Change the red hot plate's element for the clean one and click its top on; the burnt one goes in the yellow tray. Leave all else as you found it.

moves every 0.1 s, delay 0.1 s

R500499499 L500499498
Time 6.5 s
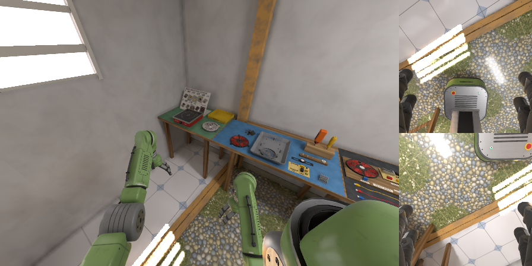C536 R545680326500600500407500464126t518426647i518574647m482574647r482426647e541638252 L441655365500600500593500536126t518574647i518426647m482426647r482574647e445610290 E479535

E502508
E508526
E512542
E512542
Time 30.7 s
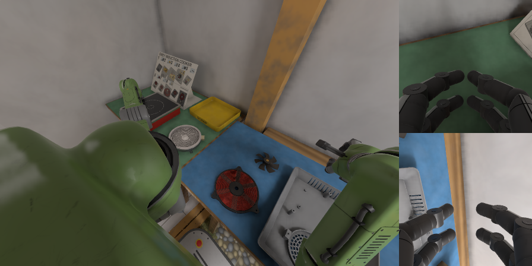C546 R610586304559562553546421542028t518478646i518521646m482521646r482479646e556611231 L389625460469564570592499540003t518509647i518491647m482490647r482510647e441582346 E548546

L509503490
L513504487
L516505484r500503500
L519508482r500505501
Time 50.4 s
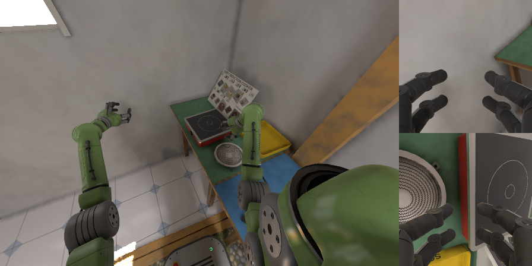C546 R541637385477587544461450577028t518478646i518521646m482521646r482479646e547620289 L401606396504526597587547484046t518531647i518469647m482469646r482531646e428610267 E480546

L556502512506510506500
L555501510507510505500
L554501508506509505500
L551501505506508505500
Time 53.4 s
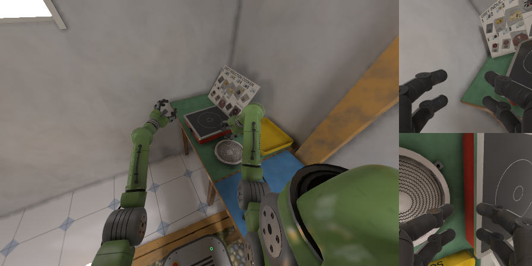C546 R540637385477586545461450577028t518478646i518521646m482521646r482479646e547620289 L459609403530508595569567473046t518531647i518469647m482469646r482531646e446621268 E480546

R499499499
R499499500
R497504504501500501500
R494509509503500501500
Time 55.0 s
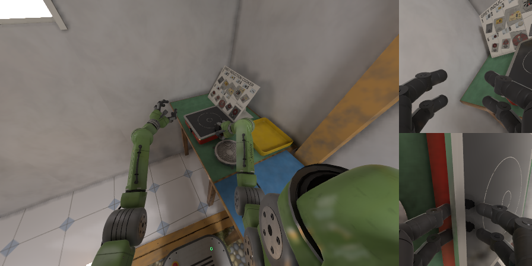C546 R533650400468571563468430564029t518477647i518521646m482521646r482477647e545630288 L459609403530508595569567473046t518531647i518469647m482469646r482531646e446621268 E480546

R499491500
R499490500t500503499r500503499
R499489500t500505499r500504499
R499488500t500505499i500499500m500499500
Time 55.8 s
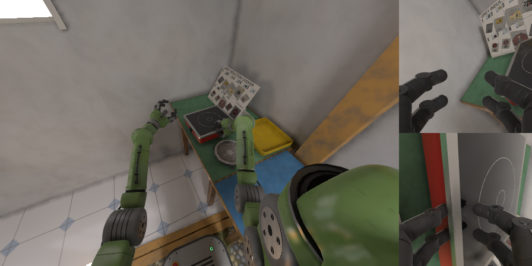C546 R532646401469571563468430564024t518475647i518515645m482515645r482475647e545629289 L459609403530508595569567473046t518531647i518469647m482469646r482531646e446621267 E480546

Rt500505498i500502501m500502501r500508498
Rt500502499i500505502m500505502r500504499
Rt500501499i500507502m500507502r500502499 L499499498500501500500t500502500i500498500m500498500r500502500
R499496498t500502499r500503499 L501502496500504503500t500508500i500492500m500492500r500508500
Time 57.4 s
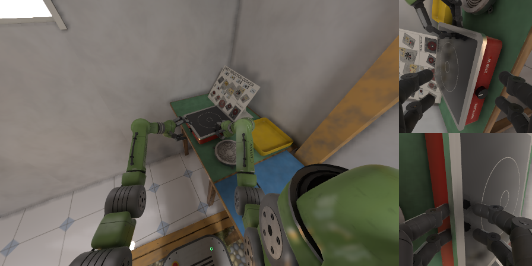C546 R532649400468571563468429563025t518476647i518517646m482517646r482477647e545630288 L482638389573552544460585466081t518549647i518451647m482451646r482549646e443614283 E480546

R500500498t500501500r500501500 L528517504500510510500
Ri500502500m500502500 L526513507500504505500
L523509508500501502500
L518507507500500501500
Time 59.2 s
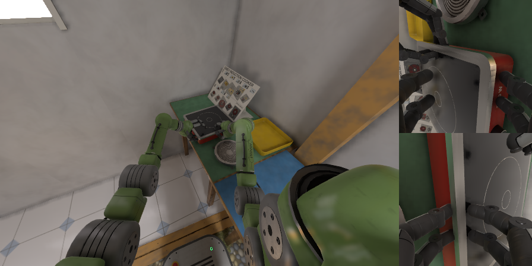C546 R532650401468571563468429563014t518480646i518510643m482510643r482480646e545630288 L501648395570562535445579472082t518549647i518451647m482451646r482549646e453603296 E480546

R498497500 L502501499
R498496500 L502501499t500499500r500499501
R498495500 L502501499
R498494500 L502500499r500498501
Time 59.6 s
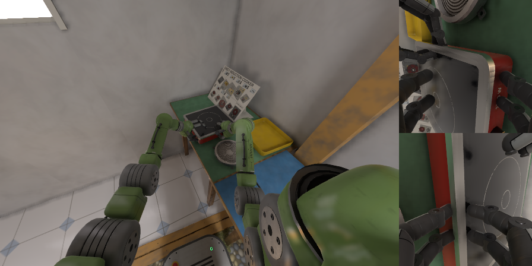C546 R532650401468571563468429563014t518480646i518510643m482509643r482480646e545630288 L501649395570562535444578472082t518550647i518451647m482451646r482550646e453603297 E480546

R498492500 Lt500498500
R498491500 L501500498r500497500
R497489499 L501500498r500496500
R497489499 L501500498
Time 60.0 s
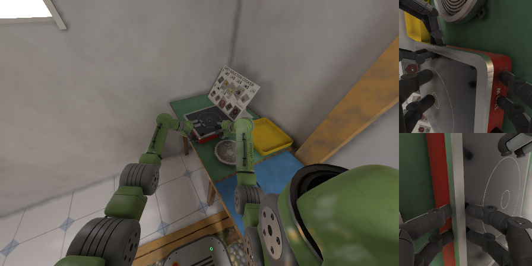C546 R532649401468571563468429563013t518480646i518508642m482508642r482480646e545630288 L501649395570563535444578472082t518549646i518451647m482451646r482550647e453603296 E480546

R497489499
R497488499t500517493i500488495m500488495 L502500498r500497501
R497488499
R497489499
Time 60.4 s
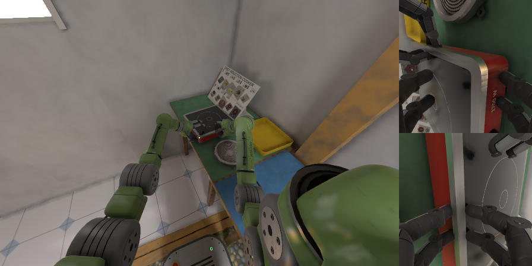C546 R532647401469571563468429563012t518480646i518507642m482507642r482480646e545629289 L501650395570563535444578472082t518549646i518451647m482451646r482549646e453603296 E480546

R498490499
hold
hold
hold
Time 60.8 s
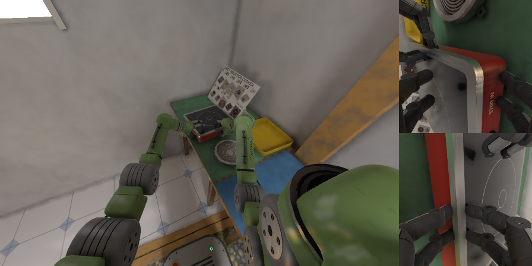C546 R532646401469571563468430563011t518480646i518507642m482507642r482480646e545628289 L501650395570563535444578472081t518549646i518451647m482451646r482549647e453603296 E480546

R498494498 L500497496
R498496498 L498495494t500498501
R498498498 L498493494r500496500
R499500498 L498492496t500499500r500497500
R499501498 L498492497t500501500
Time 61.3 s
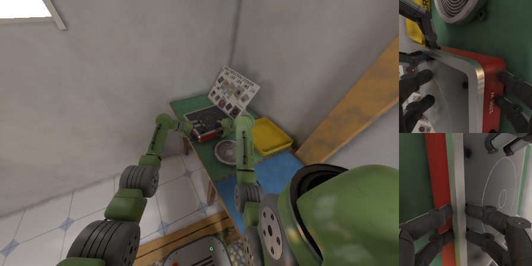C546 R532647401469571563468429563011t518480646i518507642m482507642r482480646e545629289 L501648394570562535445578472080t518548647i518451647m482451646r482548647e453604295 E480546

R500503498i500489495m500490495r500525488 L499492498r500499500
R500502498 L501495499r500501500
R499501499 L502497500r500502500
R498500498 L503499500
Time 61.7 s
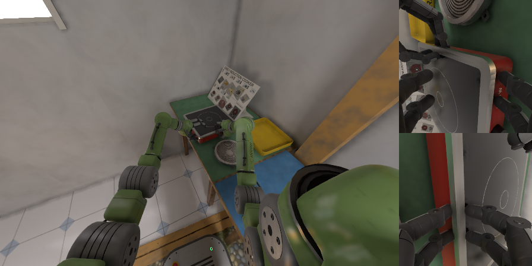C546 R532649401468570564468429563012t518480646i518507642m482507642r482480646e545630288 L501646395570562535445579472081t518548647i518451647m482451646r482547647e453604295 E480546

R497499498 L504499500r500501500
R496497497i500490496m500491496 L504499500t500499499
R495496497 L504500500
R494494497 L504502500r500497500
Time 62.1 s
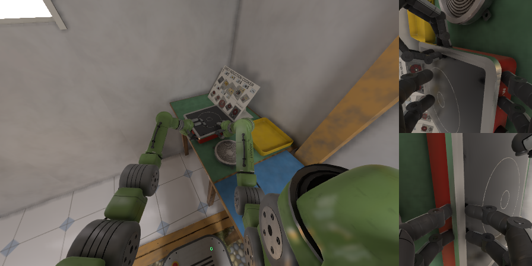C546 R532650401468570564469429563012t518480646i518507642m482507641r482480646e545630288 L502646395570563535444578472084t518552647i518451647m482451646r482551646e453603296 E480546

R494491497 L504504499t500496500
R495488497i500488495m500489496r500525489 L505505498t500495501r500495501
R495491498 L505505498t500495501r500495501
R496494500 L504505499t500495501r500494501
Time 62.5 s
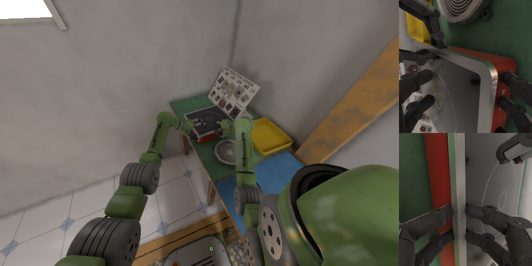C546 R531647401468570564469428562011t518481646i518508642m482507641r482481646e545629288 L502647396570563535444578472084t518551646i518451647m482451646r482552646e454602297 E480546

R497494500 L504506499t500495501
R497495500499499500500 Lr500495501
R497496500 L503502499r500495501
L503502499
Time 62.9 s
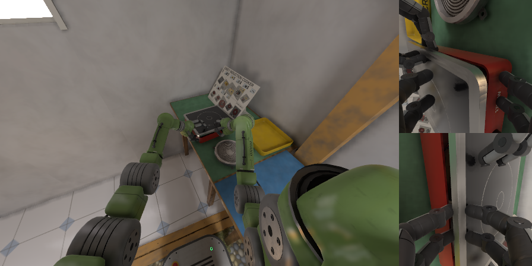C546 R531644401468570564469429562011t518481646i518507642m482507641r482482646e545628289 L502649396570563534444578472081t518548646i518451647m482451646r482549646e454602297 E480546

hold
hold
L503500499
Lt500499501
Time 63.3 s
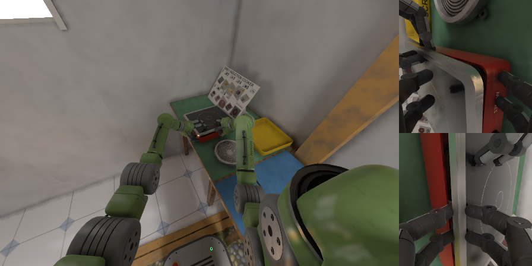C546 R531644401468570564469428562010t518481646i518507642m482507641r482482646e545628289 L502649396570563535444578472080t518547647i518451647m482451646r482548647e454602297 E480546

hold
hold
Lt500499500
hold
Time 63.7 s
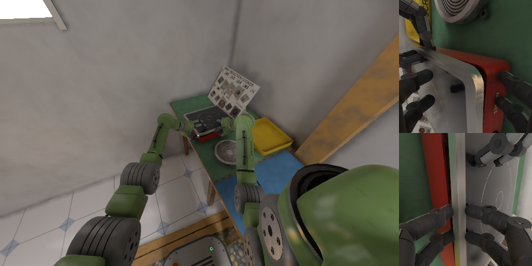C546 R531644401468570564468428562010t518481646i518507642m482506641r482482646e545628289 L502649396570563535444578472081t518548647i518451647m482451646r482549647e453602297 E480546

hold
Lt500499499
hold
Ri500487494m500488495r500522490
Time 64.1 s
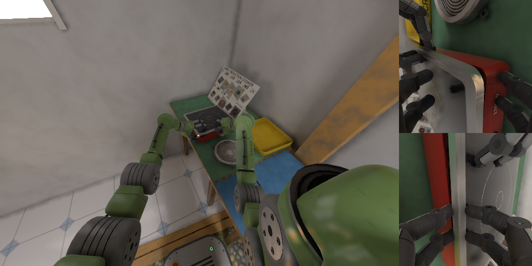C546 R531644401468570564468428562010t518481646i518507642m482506641r482482646e545628289 L502649396570562535444578472081t518548647i518451647m482451646r482549647e453602297 E480546

hold
Lt501500500
hold
hold
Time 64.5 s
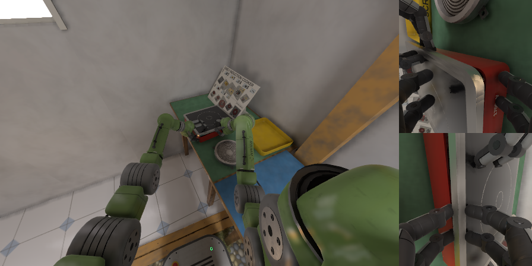C546 R531644401468570564468428562010t518481646i518507642m482506641r482482646e545628289 L503649396570562535444578472081t519548646i518451647m482451646r482549647e454602297 E480546

hold
hold
Lr500496500
Lt499500500
hold
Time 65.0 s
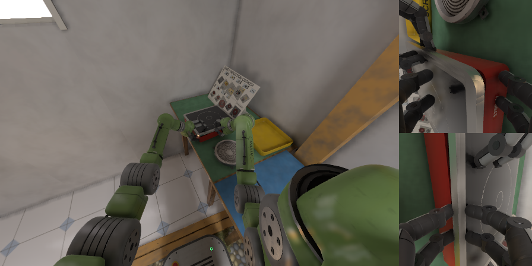C546 R531644401468570564469428562010t518481646i518507642m482506641r482482646e545628289 L503649396570562535444578472081t519549646i518451647m482451646r482549647e454602297 E480546

hold
Rt500514494m500489495r500521491 L496498497t500500501
L488496494
R498500500t500513495i500488494m500490496 L476492490
R499500501 L466488486r500502500
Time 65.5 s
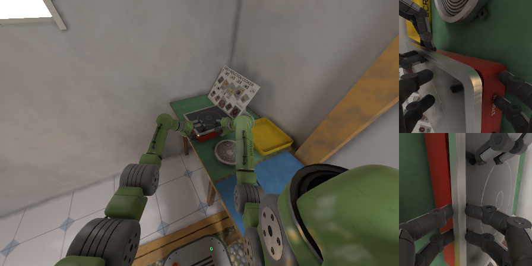C546 R531644401468570564469428562010t518481646i518507642m482507641r482482646e545628289 L501649395570562535445578472081t518549647i518451647m482451646r482546647e452604296 E480546

R501500502i500489495r500520492 L459482485500498497500t500500499r500503500
R503500503499499499500 L456477486500494493500
R503499503 L459473492499487487500
R503498503499499500500t500512495i500490495m500490496r500518492 L467471500499479480500t500499500i500501500m500501500r500499500
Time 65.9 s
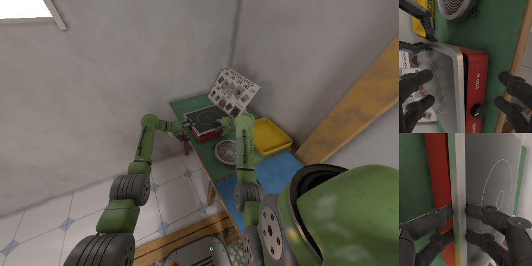C546 R532644402468570564468428562010t518481646i518507642m482507641r482482646e545628290 L485642390571559538449581470081t518549647i518451647m482451646r482548647e445610289 E480546

R502499502t500506498i500495498m500495498r500509497 L474470507499474475500t500494500i500506500m500507500r500494500
Rt500499500i500500501m500499500r500499500 L479471511499473472500t500488500i500512500m500512500r500488500
R499498500i500501500m500501500 L481471513499472472500i500512500m500513500r500488500
R498498501t500499499i500503500m500502500r500499499 L481472513499472472500t500490500i500512500m500512500r500488500
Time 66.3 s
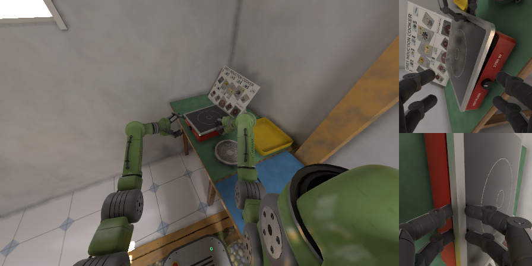C546 R533644404467570563467429562011t518480646i518507642m482507641r482481646e546627292 L473629393570536562491590457071t518543646i518456647m482457646r482543647e441617279 E480546

R498498501t500499499i500503500m500503500r500499499 L482472512499472472500t500499500i500503500m500503500r500497500
L483472512499472473500t500493499i500511498m500510498r500489498
L485474510499475476500t500496500i500503500m500503500r500497500
Rt500503499r500503499 L488479508500479480500t500495500i500507499m500507500r500493499
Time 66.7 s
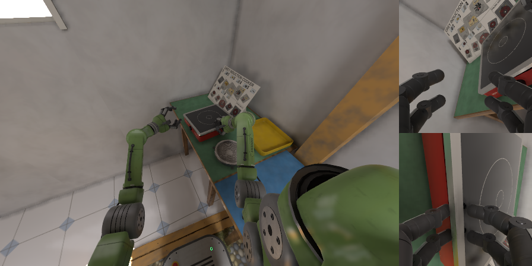C546 R532644404467570563467429562018t518476646i518509642m482509641r482477646e546627292 L465617400550514586543582462053t518535646i518466646m482467646r482533646e443623270 E480546

L491485506500485486500t500490498i500514497m500514497r500486497
L495490503500491491500t500500501i500499501m500499501r500502501
Rt500504499r500504499 L497494501501495496500t500502501r500505501
hold
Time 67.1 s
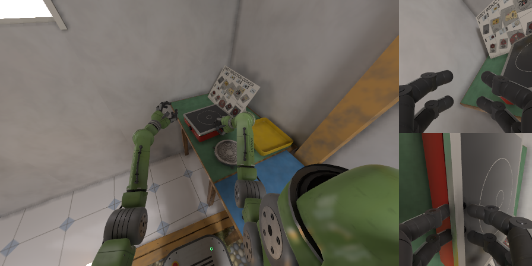C546 R532644404467570563467429562018t518476646i518510642m482509641r482477646e546627293 L461610403532506595567569473032t518526645i518477645m482478645r482522645e446622268 E480546

Rr500504499 L499499498500499500500
Rt500504499r500504499
Rt500504500r500504500
hold
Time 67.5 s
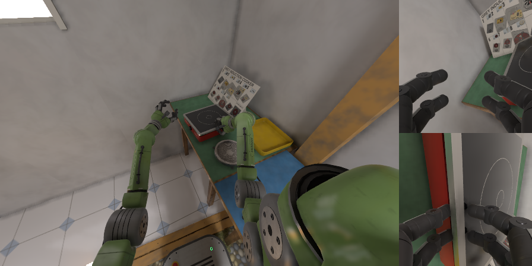C546 R532644404467570563467429562016t518478646i518510642m482509641r482478646e546627293 L460610404529506595568569475045t518531647i518470647m482470647r482531646e446622268 E480546

R499497499
R499495499500499500500
R500492499r500503499
R500489499t500503499
R500487500
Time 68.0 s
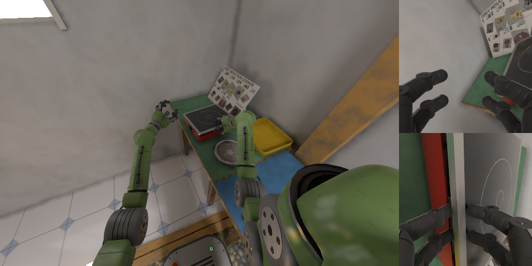C546 R532643404466570562467429562015t518479647i518510642m482509641r482479647e546626293 L460610404529506595568569475045t518531647i518469647m482470647r482531646e446622268 E480546

R499485501r500503498
R499484502t500502498
R498485502r500502498
R497486502
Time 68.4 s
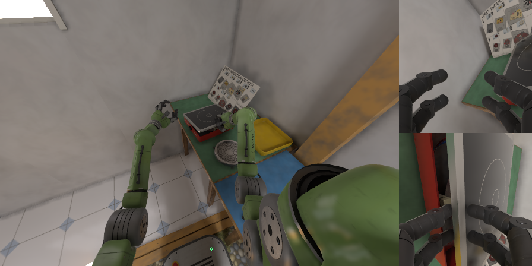C546 R532638406466570563467429562015t518479646i518510642m482509641r482480646e546624295 L460610404529506595568569475045t518531647i518469647m482470647r482531646e446622268 E480546

R497487503t500501499
R498489502
R498492500r500502500
Rt500501500
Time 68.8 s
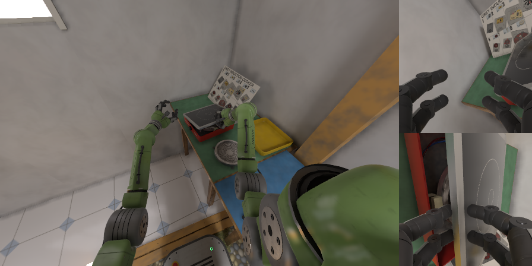C546 R531634407466570562467429562015t518479645i518510642m482509641r482479645e546622298 L460610403529506595568569475045t518531647i518469647m482470647r482531646e446622268 E480546

R499497499
hold
hold
R500497498
R499495499
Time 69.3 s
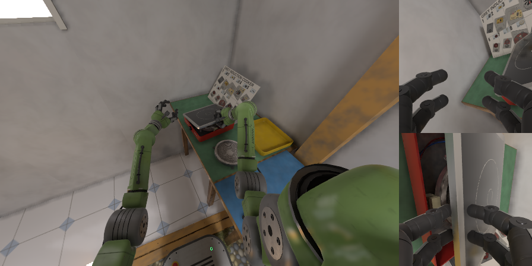C546 R531633408466570562467429562016t518478646i518510642m482509641r482478646e546621298 L460610403529506595568569475045t518531647i518469647m482470647r482531646e446622268 E480546

R498491501t501503500
R497486503
R496481505499500499500t501500500i500506504m500508505r500501500
R494477507t500498500i500504504m500505505r500499500
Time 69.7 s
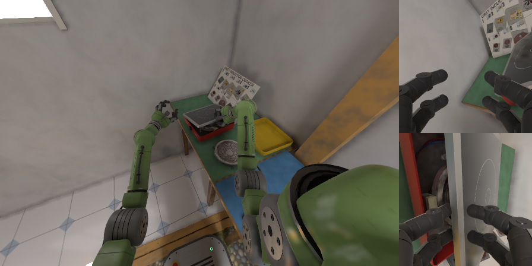C546 R530630409466570563467429562016t519478646i518510642m482509641r482478646e546620300 L460610404529506595568569475045t518531647i518469647m482470647r482531646e446622268 E480546

R493472509
R492470512499500499500i500499502m500499502
R491469514497500498500i500497501m500496501r500501500
R490469516495500498500t500501500i500496500m500496500r500501500
